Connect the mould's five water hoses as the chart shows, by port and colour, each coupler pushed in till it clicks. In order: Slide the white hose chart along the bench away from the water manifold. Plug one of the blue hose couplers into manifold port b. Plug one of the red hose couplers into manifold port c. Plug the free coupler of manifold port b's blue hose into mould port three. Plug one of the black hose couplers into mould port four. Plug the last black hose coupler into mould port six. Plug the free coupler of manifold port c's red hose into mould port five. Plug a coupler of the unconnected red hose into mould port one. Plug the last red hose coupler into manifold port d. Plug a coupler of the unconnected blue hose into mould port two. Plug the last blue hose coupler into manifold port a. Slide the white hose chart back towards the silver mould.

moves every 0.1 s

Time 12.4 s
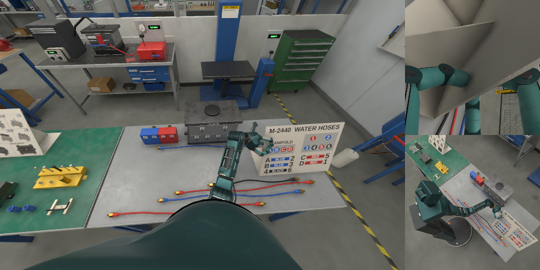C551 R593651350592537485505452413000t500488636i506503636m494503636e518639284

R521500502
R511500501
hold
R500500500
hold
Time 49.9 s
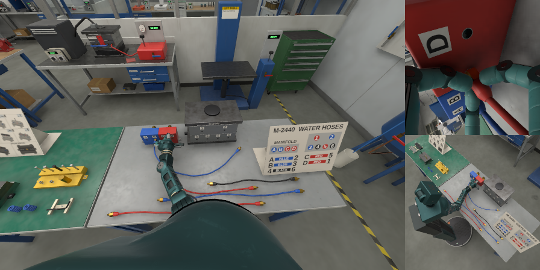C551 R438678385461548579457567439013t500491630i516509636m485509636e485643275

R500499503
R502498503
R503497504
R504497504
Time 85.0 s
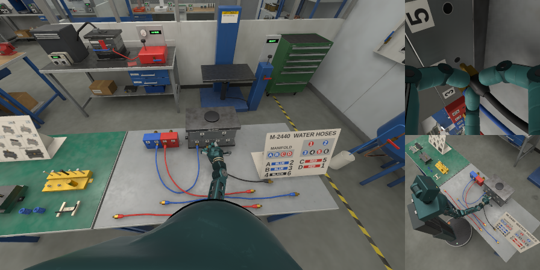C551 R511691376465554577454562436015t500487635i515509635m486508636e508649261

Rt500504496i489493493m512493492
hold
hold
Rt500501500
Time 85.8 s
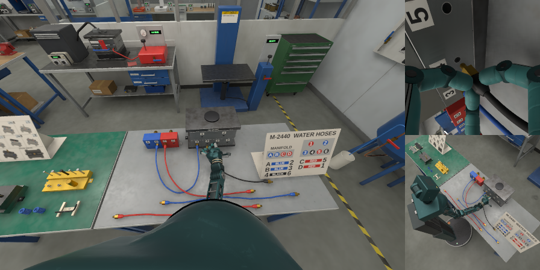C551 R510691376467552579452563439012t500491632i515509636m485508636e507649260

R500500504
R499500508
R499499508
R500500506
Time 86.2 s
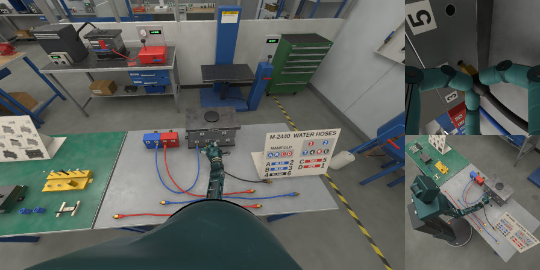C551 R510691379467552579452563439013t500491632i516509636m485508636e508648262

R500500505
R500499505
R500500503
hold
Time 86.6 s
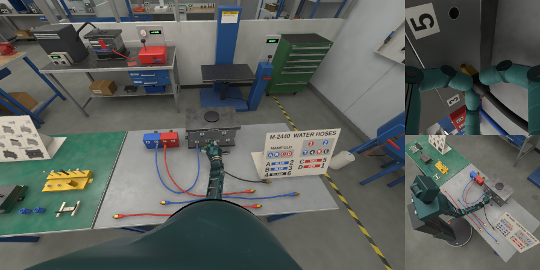C551 R510692380467552579452563439013t500491632i516509636m485509636e508648264

hold
R500499502t500500499i488493491m513492490
R500499503
R500499504
R500498505i487493491
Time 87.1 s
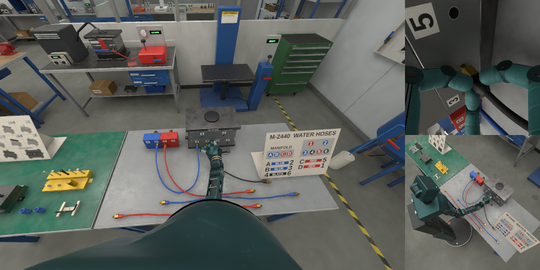C551 R510692381467552579452563438013t500491631i516509636m485509636e508648265

R500498508
R500499509
hold
hold
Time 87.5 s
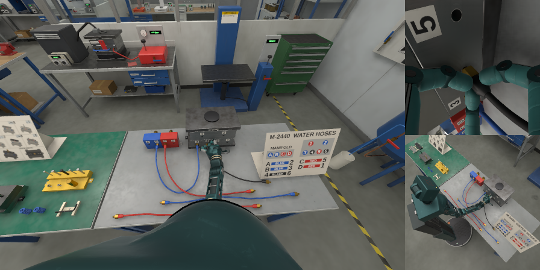C551 R510692382467552579452563438013t500491631i516509636m485509636e508647267

R500501501500500500500
hold
hold
hold
hold
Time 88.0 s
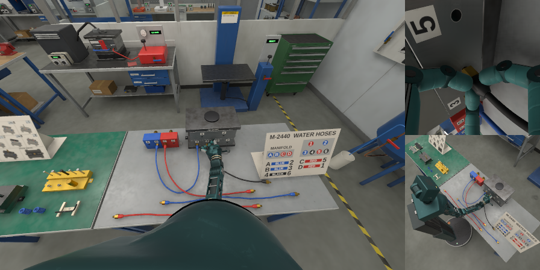C551 R510692382467552579453563438013t500491631i515509636m485509636e508647266

R500499509
R499499516
R499498519t500500502i488493492
R499498519
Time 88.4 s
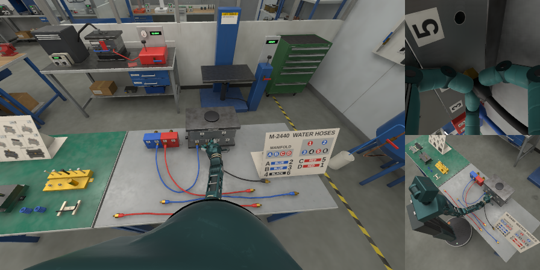C550 R510692386467552579452563438012t500491629i515509635m485509636e509647271

R499499520
R499499520
R498500520
hold
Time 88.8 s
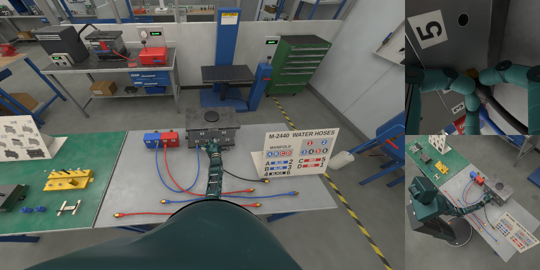C550 R510692387468551579452563439011t500494628i515509636m484509636e509646273

hold
R499500514
R499500508
R499500503
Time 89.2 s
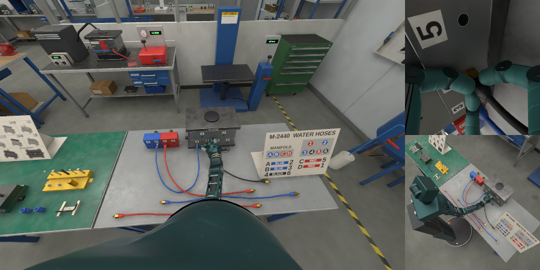C551 R510691385467551579452563439011t500494628i515509636m485509636e509646270

R499500499499500500500
R499500496i488493491
R500500495
R500500495t500499501
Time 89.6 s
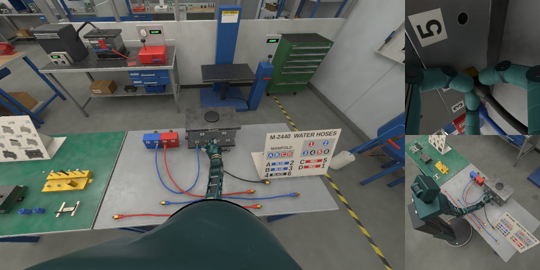C551 R510691383467552579452563439012t500492630i515509637m485508637e508647266

hold
hold
R500501498i494496496m507496496
R500501499i499500500m501500500
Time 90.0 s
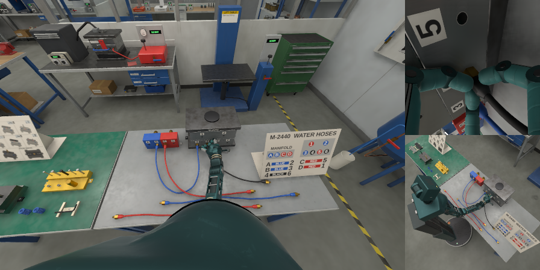C551 R510691383467552579452563439012t500492630i515509637m485509637e508647267

Rt500499500i501501500m499500500
Rt500498500i502501500m498501500
Rt500497500i502501499m498501499
R499500500t500497500i502501499m498501499
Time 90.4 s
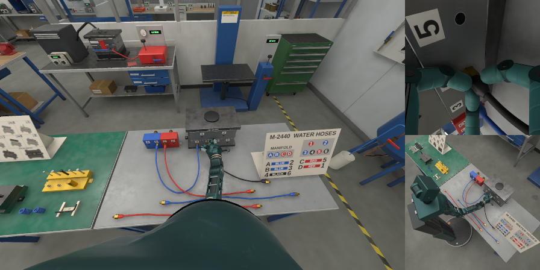C551 R510692383467552579452563439016t500490631i517510637m483510637e508647267

R500498498t500489503i507504500m494504500
R502495496t500486505i506503500m495503500
R506490492t500485507i504502500
R509485489t500487506i500500499
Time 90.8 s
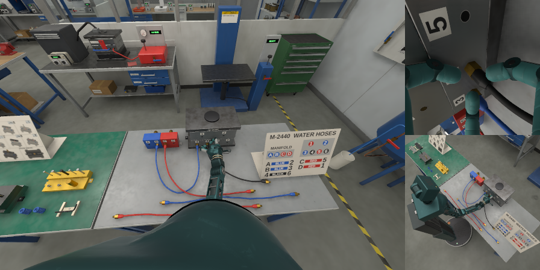C551 R511689381467552579452563439033t500476635i523513637m478512637e508648264

R507489492t500495502i499500500
Rt500502499
hold
R500501500
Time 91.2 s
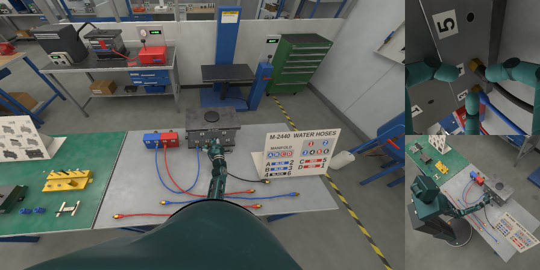C551 R513686379467552579452563439035t500474636i522513637m478513637e508648261

R500500500
R501497499500499499500
R503492498501498498500
R511488497502497493500
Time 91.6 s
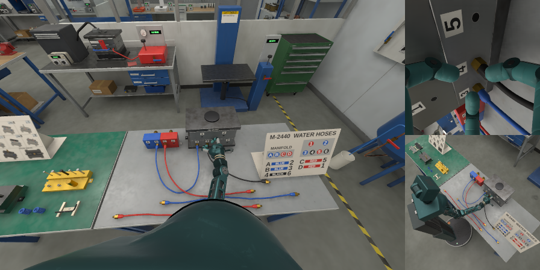C551 R514685379467552579454564438034t500474636i522513637m478513637e508649261

R520485495502497487500
R529487492501496483500
R536490489499495480500
R542494485495495478500
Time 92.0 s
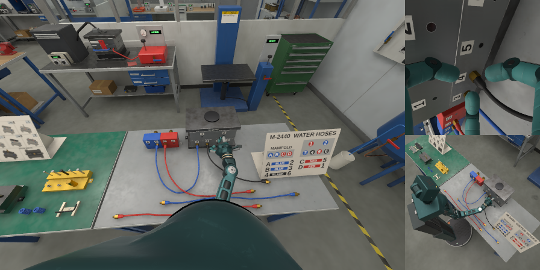C551 R528679374477560577478574436034t500474636i522513637m478513637e510649259

R545498480492495478500
R546501474490496479500
R545501469488497480500
R544501464487497480500
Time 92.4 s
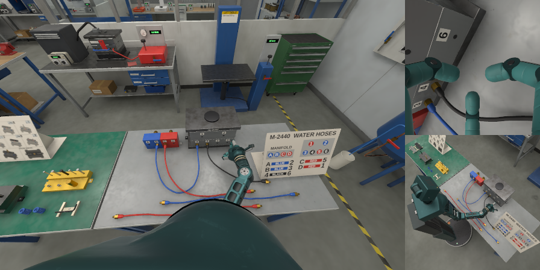C551 R548680362495576565504565424034t500474636i522513637m478513637e513649258

R542501461487497481500
R539501458487498481500
R537500457486498480500
R536500457485498481500
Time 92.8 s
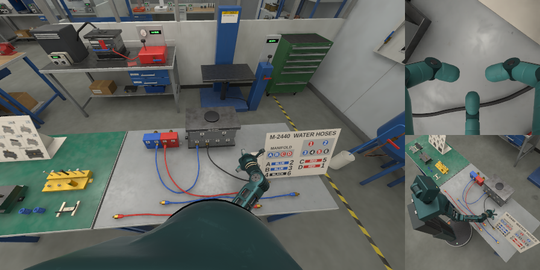C551 R566680342517586548523544413034t500474636i522513637m478513637e513649254

R536500456484498482500
R536502456483499483500
R537505458482500483500
R539508462480501484500
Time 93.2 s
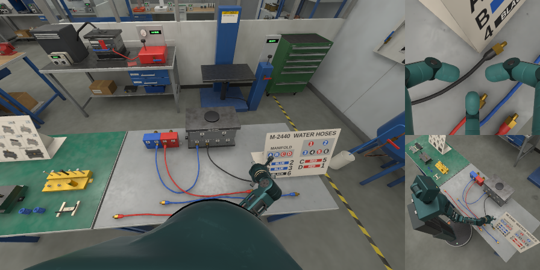C551 R583682323538589526531514406034t500474636i522513637m478513637e514649252

R541511467479502485500
R543514473478504485500
R544515481479504486500
R539515493483503488500
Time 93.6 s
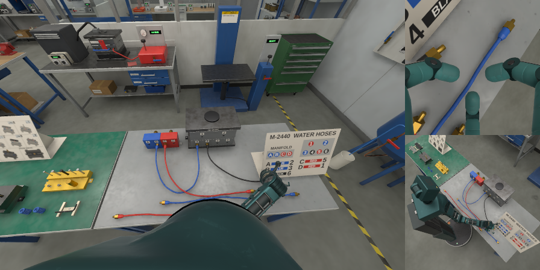C551 R599687311555584499526482405034t500474636i522513637m478513637e520648256

R531515503488502491500
R519511508493500495500
R509507508
R503504505500500499500
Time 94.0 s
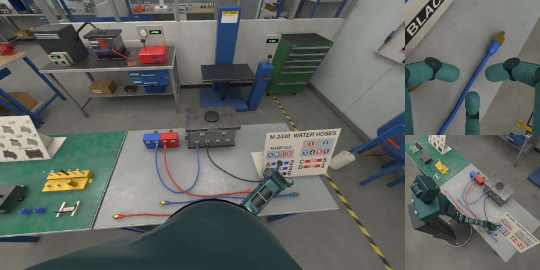C551 R609692312562578488523468408034t500474636i522513637m478513637e526645262

hold
hold
hold
R499500507
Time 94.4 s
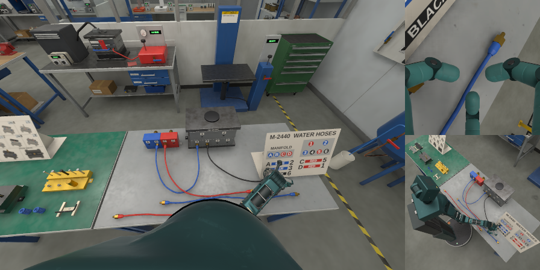C551 R609692313562578488522468408034t500474636i522513637m478513637e526645262

R499500514
R499500520
R498501524
R498500527500499500500
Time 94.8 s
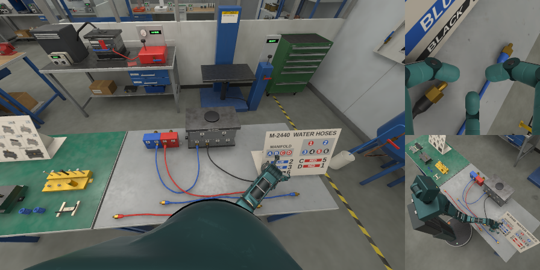C551 R609693322562578488523468408034t500474636i522513637m478513637e528643267

R498500527
R498500525
R498500522
R498500517
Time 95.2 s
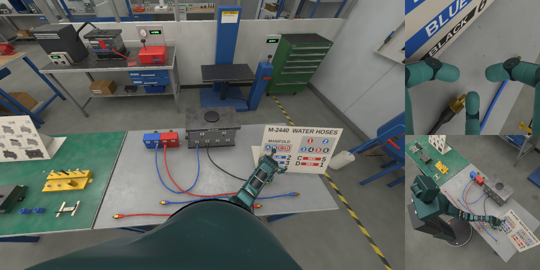C551 R608692332562578489523468408034t500474636i522513637m478513637e531640274

R498500511
R494500500
R489500491
R481501485
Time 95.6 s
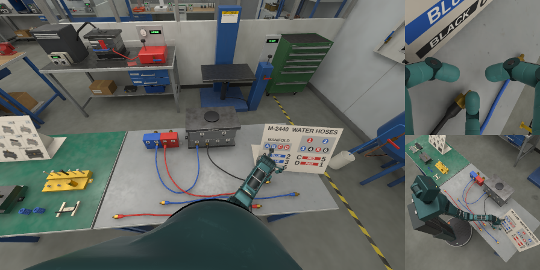C551 R605692332562578489523468408034t500474636i522513637m478513637e530641273

R474500484
R470501485
R471501488
R477501492
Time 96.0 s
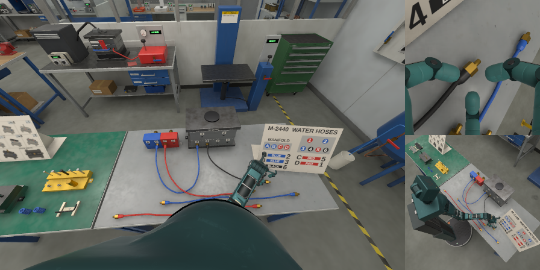C551 R594693326562578489523469408034t500474636i522513637m478513637e521646265

R486501495
R493501497
hold
hold
hold
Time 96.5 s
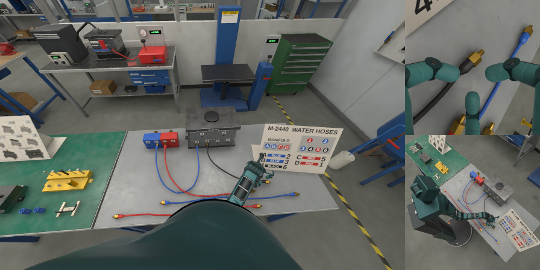C551 R589693325562578489523468408034t500474636i522513637m478513637e518647263

R511508498500499499500
R520517495500498499500
R518519495500498499500
R511517497500498499500
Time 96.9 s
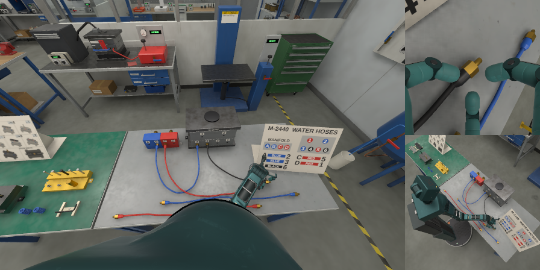C551 R595699323563577490525468409034t500474636i522513637m478513637e520647263

R505512499
R501508500t500502500i497498500m503498500
R500505500t500505500i495497500m505497500
R500503500
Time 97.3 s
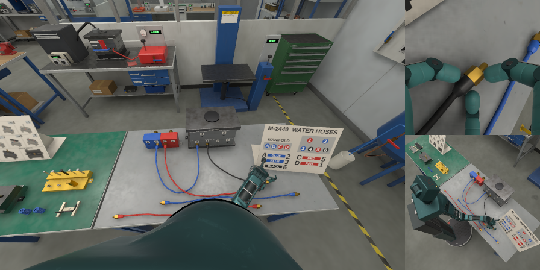C551 R597703323564576491525468409029t500476636i520511637m480511637e521646263

R500503499t500504501i495497500m505497500
Rt500503501i495497500m505497500
R500503500t500503500i500500499
Rt500500499i498499498m501499499
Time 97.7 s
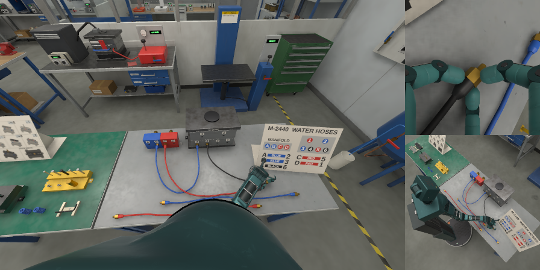C551 R597703323564576491525468409021t500481637i517510637m485509637e521646264

Rt500503497i494496496m505497496
Rt500506495i489494493m509495493
Rt500508495i487492491m511494492
R499501500
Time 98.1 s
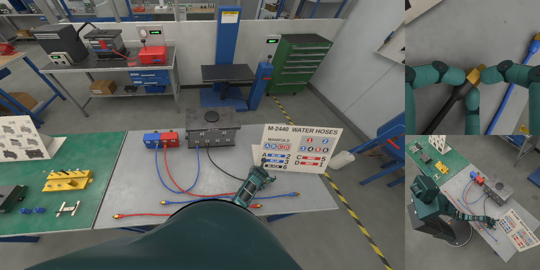C551 R597703323564576491525468409019t500482635i516509636m486508636e521646264

R499497500
R499492500
R500483500t500506496i490494493m509495494
R500479500t500504497i491495494m507496495
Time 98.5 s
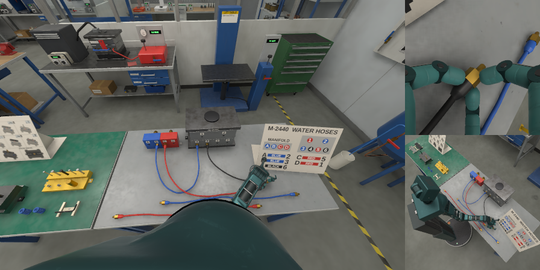C551 R597701323564577491526468409019t500481636i516509636m486508636e520646263

R500486500i492495495
R500495500t500505497m508495495
Rt500506497i491494494m509495494
Rt500507496i490494493m511494493
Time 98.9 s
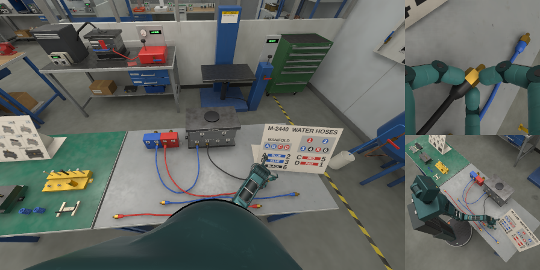C551 R597696323564577491525468409019t500481636i515509636m486508636e520647263

R499499501500499500500t500508495i489493492m511494492
R496493504500497501500
R489486509500494501500
R478483518501486502500
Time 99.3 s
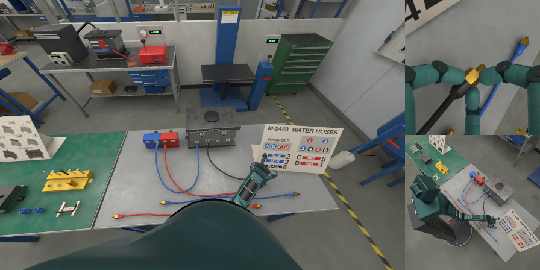C551 R595693325563577494530468410018t500481636i515509636m486508636e520647263

R467485526501478502500
R464488530500473501500
R467491530499470500500
R472494530499469499500
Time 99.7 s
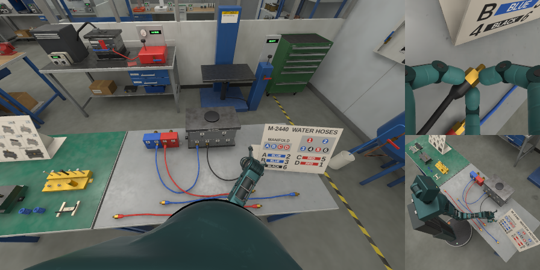C551 R580687338560578518562468428018t500481636i515509636m486508636e518647263

R474497530499470499500
R474499530499470498500
R473500530500469498500
R473500531500469498500
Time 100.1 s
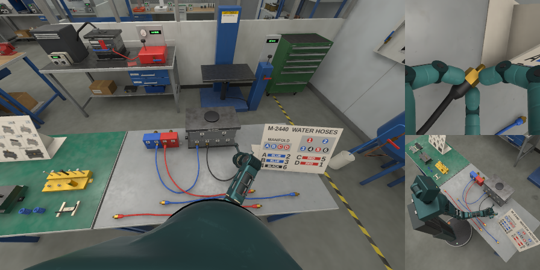C551 R568687352548576543587465464018t500481636i515509636m486508636e519646267

R474500531500469498500
R475501531501469498500
R475502531501470499500
R475504529502471498500
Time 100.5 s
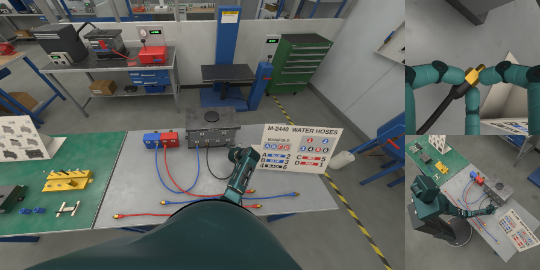C551 R558687364530575559593463501018t500481636i515509636m486508636e523642276

R475507527504472497500
R478510523505476498500
R482511520505482499500i490493493m511493491
R489508515503490499500
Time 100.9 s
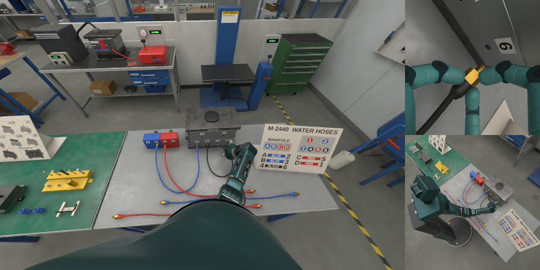C551 R546691377505570571584458535018t500481636i515509636m486508636e526637285

R495505509
R499502504t500506496i492494495m509493493
R500500501500500500500t500505497i494495496m508494495
Ri494495496m508494495
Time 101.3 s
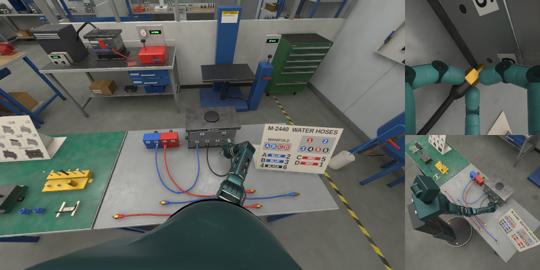C551 R545693380503569572582457537018t500481636i515509636m486508636e527635287

Ri494495496m508494494
R500500500i494495496m508494494
R501501504i494495496m508494494
R502501508i494495496m507494494
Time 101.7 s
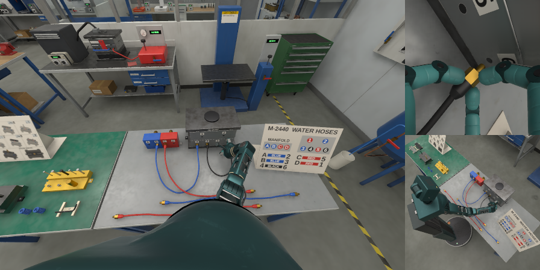C551 R545693380503569572582457537018t500481636i515509636m486508636e527635288

R501500509i494495496m507494494
R500499507i494495496m507494494
R500499505i494495496m508494494
R500499507t500506496i493495495m509493492
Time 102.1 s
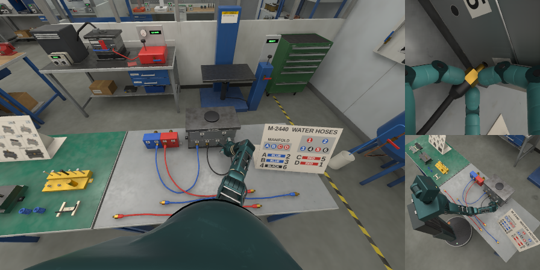C551 R546693383503569572582457538018t500481636i514508636m485508637e528632291

Rt500507495i493494494m510492491
R500500506t500509494i492494494m511491490
Ri493494494m511491490
Ri493494494m511491490
R500500505i493494494m511491490
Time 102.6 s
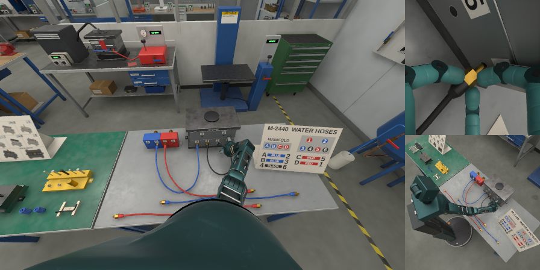C551 R546693384503569573582457537018t500481636i513508636m485509636e528632292

R500500502i493494494m511491490
R500500498i493494495m511491490
R500500494i493494495m511491490
R500500492t500507495i495495496m509491491
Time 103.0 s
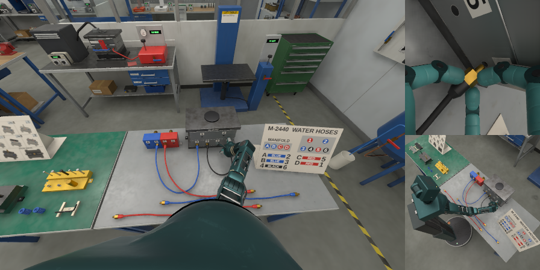C551 R546693382503569573582457537018t500481636i513508636m485509636e527633289

R500499493t500506496i497496497m508492493
Ri497496497m508492493
R500500499i497497497m508492493
Ri497497498m508492493
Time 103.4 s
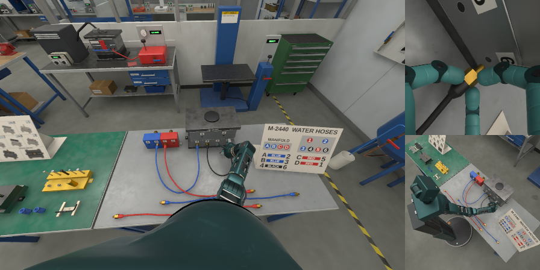C551 R546693380503569572582457537018t500481636i513508636m485508636e527635288

Ri497497498m508492493
Ri497497498m508492493
Ri497497498m507492493
Ri497497498m507492493
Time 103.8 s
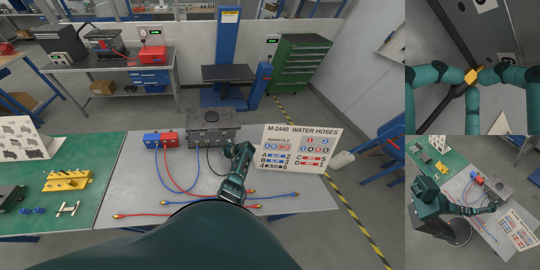C551 R546693380503569572582457537018t500480636i513508636m485508636e527635288

R499499501i497497498m507492493
R500499505i497497498m507492493
R500499508i498497498m507491493
R500499508t500507495i498497498m507491492
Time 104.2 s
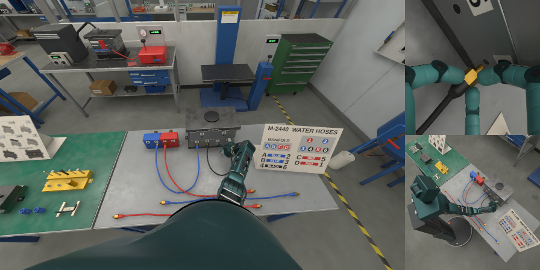C551 R546693381503569572582457537018t500481636i513508636m485508636e528633290

R499500505i498497498m507491492
R499499505i498497498m507491492
R499499507t500508495i497496498m509490492
Rt500509494i496496496m510490491
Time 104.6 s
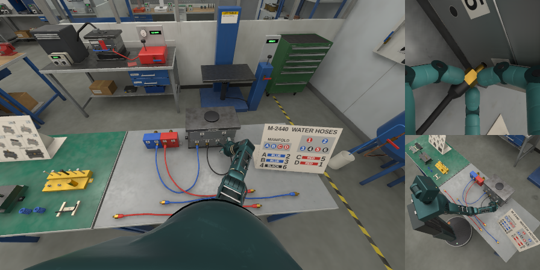C551 R545693384503569572582457537018t500480636i513508636m485509636e528632292

R500499507i495495496m511489490
Ri495495496m511489490
Ri495495496m511489490
Ri495495496m511489489
R500499506i495495496m511488489
